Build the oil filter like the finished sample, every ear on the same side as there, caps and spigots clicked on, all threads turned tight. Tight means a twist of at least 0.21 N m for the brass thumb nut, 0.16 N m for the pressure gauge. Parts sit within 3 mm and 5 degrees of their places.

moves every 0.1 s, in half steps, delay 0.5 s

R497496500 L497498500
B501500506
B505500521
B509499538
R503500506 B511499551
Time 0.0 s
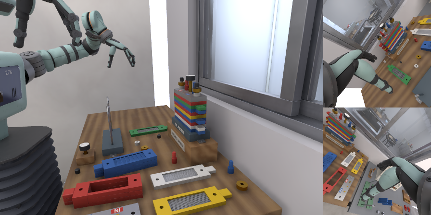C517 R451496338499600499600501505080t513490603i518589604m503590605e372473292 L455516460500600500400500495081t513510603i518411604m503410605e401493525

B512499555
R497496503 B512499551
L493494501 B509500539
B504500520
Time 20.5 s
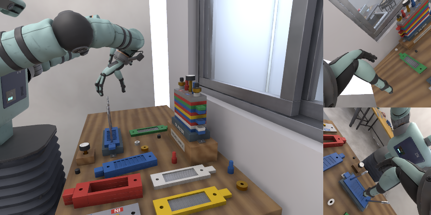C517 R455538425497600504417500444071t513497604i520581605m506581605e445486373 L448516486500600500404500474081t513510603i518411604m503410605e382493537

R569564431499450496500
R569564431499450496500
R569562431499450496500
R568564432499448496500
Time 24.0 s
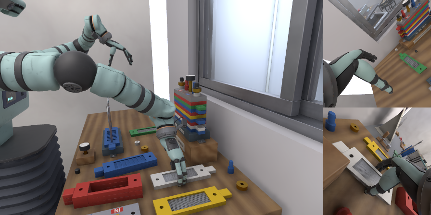C517 R507594377500600500527500404058t513504604i520574605m505575605e450511360 L448516486500600500404500474081t513510603i518411604m503410605e382493538

R497488500t502531496i499485499m500488498
R499470499t502532494i499484498m499486497
R497450500i499483498m499485497
R494420500
R492396503500504500500e494444486
R479392518500514500500e492442500
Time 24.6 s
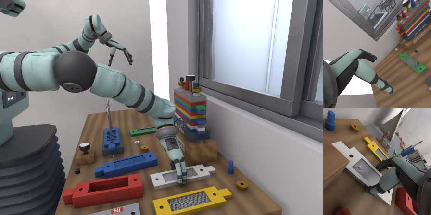C517 R506594377500600500527500404053t513506605i520571605m506572605e450511359 L448516486500600500404500474081t513510603i518411604m503410605e382493538

R462400535500524500500
R443416554500536500500
R429434568500546500500
R424444573501552501500
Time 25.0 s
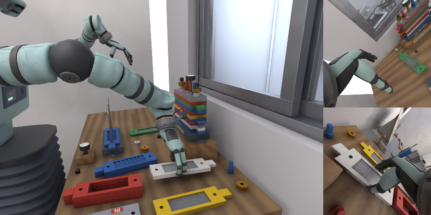C517 R506581377500600500526500404052t513507605i520571605m505572605e449500356 L448516486500600500404500474081t513510603i518411604m503410605e382493538

R422446575501552501500
R422446575500552503500
R421448573500552503500
R421448573501552501500
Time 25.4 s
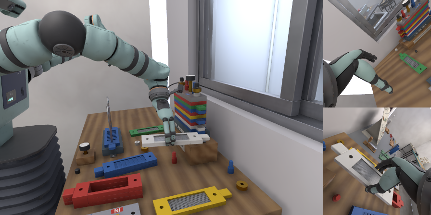C517 R497562386501600500505500400052t513507605i520571605m505572605e447488362 L448516486500600500404500474081t513510603i518411604m503410605e382493537

R421448573501552501500
R421452573500554500500
R419460575501554501500
R417474578501556501500
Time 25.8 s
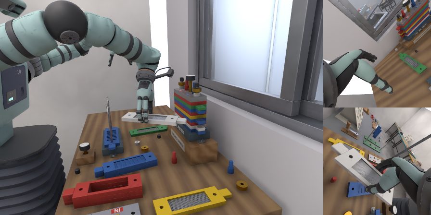C517 R481550403501600500467500406052t513507605i520571605m505572605e444483371 L448516486500600500404500474081t513510603i518411604m503410605e382493537

R415486579500556503500e513548521
R415498579500556503500e516564518
R422508572501552501500e514568514
R442518552503540503500
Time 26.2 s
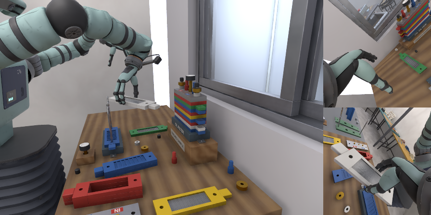C517 R464540419502600500433501426052t513507605i520571605m505572605e443482377 L448516486500600500404500474081t513510603i518411604m503410605e382493537

R463522531503524503500
R482514513501512501500
hold
R496498499
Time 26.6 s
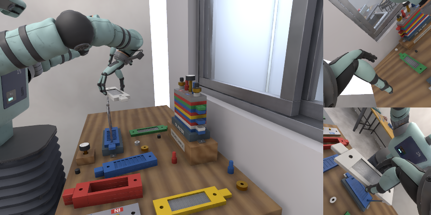C517 R447538436501600499409501458052t513507605i520571605m505572605e446493381 L448516487500600500404500474081t513510603i518411604m503410605e382493537

hold
hold
hold
hold
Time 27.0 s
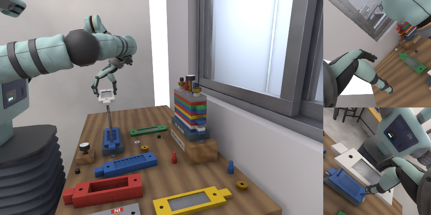C517 R440542443500600499404500473052t513507605i520571605m505572605e447499381 L448516486500600500404500474081t513510603i518411604m503410605e382493538

R497500497499500499500
R497504497493500496500
R496506499490500496500
R496506499
R497506497
R497506497
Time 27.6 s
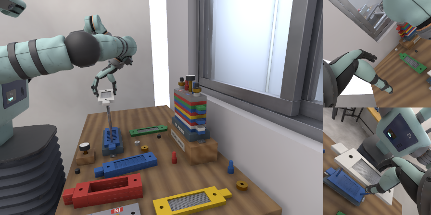C517 R440543443500600499404500473052t513507605i520571605m505572605e447499382 L448516486500600500404500474081t513510603i518411604m503410605e382493538

R497506497
R499506496
R499508496
R499512499
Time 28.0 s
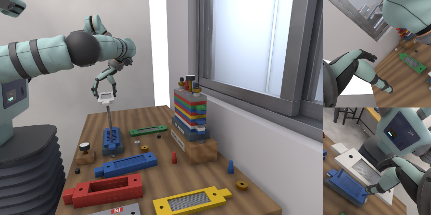C517 R440545443502600495404501473052t513507605i520571605m505572605e446499383 L448516487500600500404500474081t513510603i518411604m503410605e382493538

R500496497
hold
hold
hold
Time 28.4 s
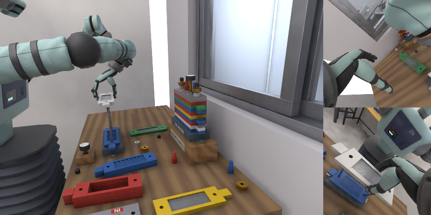C517 R440546443502600495404501473052t513507605i520571605m505571605e446500383 L448516486500600500404500474081t513510603i518411604m503410605e382493537

hold
hold
R497482497
R497472497
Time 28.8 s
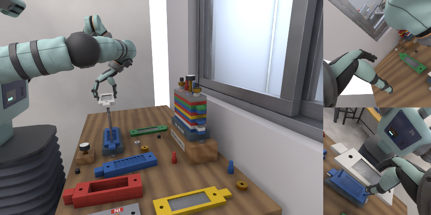C517 R440546443502600495404501473052t513506605i520571605m505571605e446500383 L449516487500600500404500474081t513510603i518411604m503410605e382493537

R497478497
hold
hold
hold
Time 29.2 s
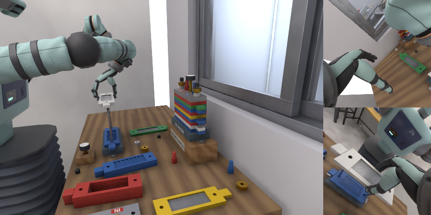C517 R440544443502600495404501473052t513506604i520571605m505571605e446499383 L448516486500600500404500474081t513510603i518411604m503410605e382493538

hold
hold
hold
R497500497
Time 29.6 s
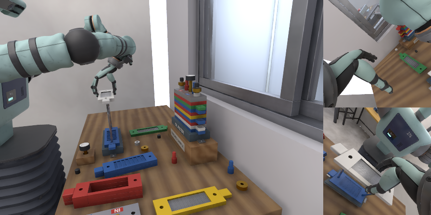C517 R440542443502600495404501473052t513506604i520571605m505571605e446497383 L448516486500600500404500474081t513510603i518411604m503410605e382493538

R497504497499500501500
R497506494497500500500
R499506496
R497506497
R497506497
R497506497
R497506497
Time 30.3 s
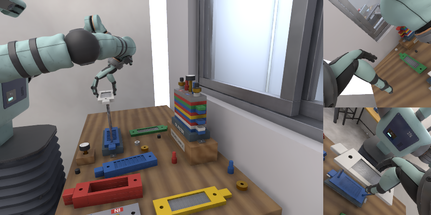C517 R440543442502600494404500473052t513506604i520571605m505571605e446498384 L448516486500600500404500474081t513510603i518411604m503410605e382493538

R499506496
R499510496
R497496497
hold
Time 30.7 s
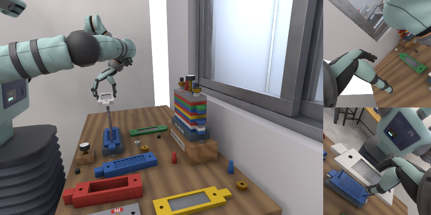C517 R440545442502600493404500473052t513506604i520571605m505571605e446499384 L448516486500600500404500474081t513510603i518411604m503410605e382493538

R500498497
hold
hold
hold
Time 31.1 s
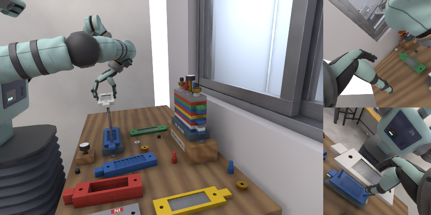C517 R439546442502600493404500473052t513506604i520571605m505571605e446499384 L448516486500600500404500474081t513510603i518411604m503410605e382493538

R497498497
hold
R497500497
hold
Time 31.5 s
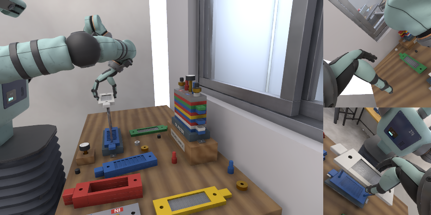C517 R440545442502600493404500473052t513506604i520571605m505571605e446499384 L448516486500600500404500474081t513510603i518411604m503410605e382493538

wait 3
R497496497
hold
hold
R499494499
R499496499
R499500499
hold
R499500496
hold
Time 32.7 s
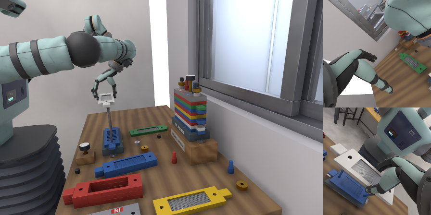C517 R440545442502600493404500473052t512506604i520571605m505571605e446499384 L448516486500600500404500474081t513510603i518411604m503410605e382493538

R499500499
hold
R497500497
R497500497
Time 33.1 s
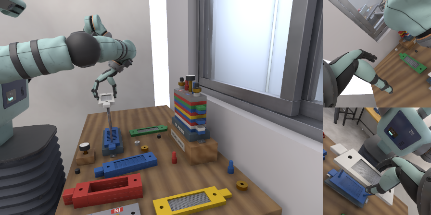C517 R440546443502600493404500473052t512506604i520571605m505571605e446499384 L448516486500600500404500474081t513510603i518411604m503410605e382493538

R497500497
R497500497500502500500
R497500497
R497500497
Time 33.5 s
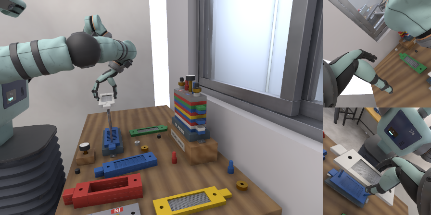C517 R440546443502600493404500473052t513506604i520571605m505571605e446500384 L448516486500600500404500474081t513510603i518411604m503410605e382493538

R497500497
R497500497
R497500497
R497500497
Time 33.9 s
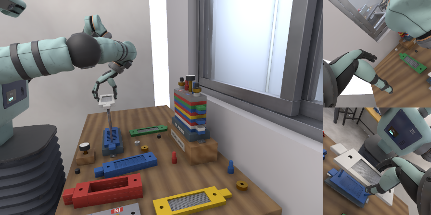C517 R440547443502600493403500474052t513506604i520571605m505571605e446500384 L448516486500600500404500474081t513510603i518411604m503410605e382493537

R497500497
R497500497
R497500497
R497502497
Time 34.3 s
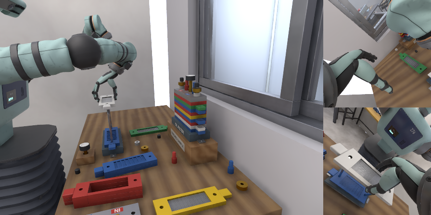C517 R440548443502600493403500474052t513506604i520571605m505571605e446501384 L448516486500600500404500474081t513510603i518411604m503410605e382493537

hold
R497500497
R497500497t503532494i498484498
R497500497
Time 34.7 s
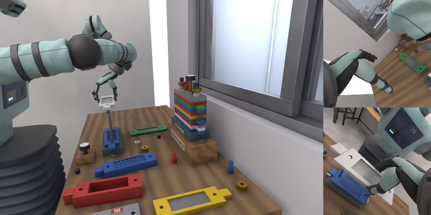C517 R440548443502600493403500474052t513506604i520571605m505571605e446501384 L448516486500600500404500474081t513510603i518411604m503410605e382493537

R497500497
R497500497
R497500497
R497502497500500500500
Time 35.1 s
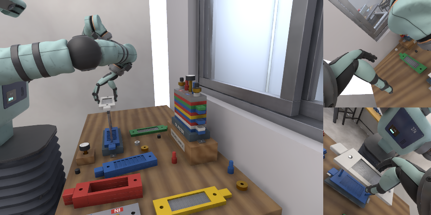C517 R440549443502600493403500474052t513506604i520571605m505571605e446502384 L448516486500600500404500474081t513510603i518411604m503410605e382493537

hold
R499500499499498501500
R499500499
R497500497
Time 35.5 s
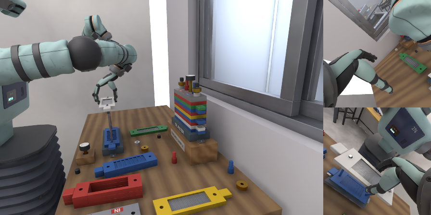C517 R440550443502600493404500474052t513506604i520571605m505571605e446502384 L448516486500600500404500474081t513510603i518411604m503410605e382493538

R497500497
R497500497
R497500497
R497500497
